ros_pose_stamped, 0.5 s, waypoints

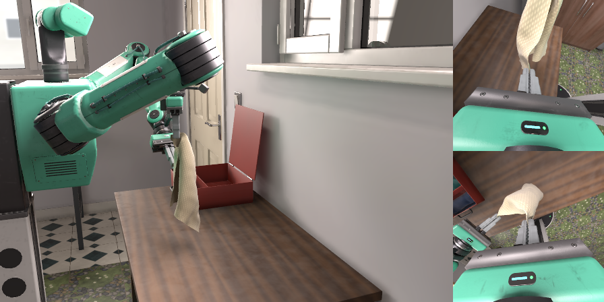R 391 -102 379, 0 2 -100, -26 -97 -2, 3. L 406 27 254, 10 -79 -61, -99 -12 -1, 2. Base. Camera 130 -1332 618, 32 92 -23, 94 -33 -2
right_pose: {position: {x: 0.3914, y: -0.1023, z: 0.3785}, orientation: {x: -0.992, y: 0.129, z: 0.001, w: 0.011}}
right_gripper: {position: 0.0026}
left_pose: {position: {x: 0.4062, y: 0.0265, z: 0.2535}, orientation: {x: 0.669, y: -0.597, z: 0.333, w: 0.293}}
left_gripper: {position: 0.0019}
base: {forward: 0.0000, left: 0.0000, turn_left: 0.000}

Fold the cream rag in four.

right_pose: {position: {x: 0.3898, y: -0.1105, z: 0.3635}, orientation: {x: -0.998, y: -0.052, z: -0.003, w: 0.019}}
right_gripper: {position: 0.0000}
left_pose: {position: {x: 0.4017, y: 0.0380, z: 0.2670}, orientation: {x: 0.681, y: -0.634, z: 0.271, w: 0.245}}
left_gripper: {position: 0.0001}
base: {forward: -0.0001, left: 0.0002, turn_left: 0.000}
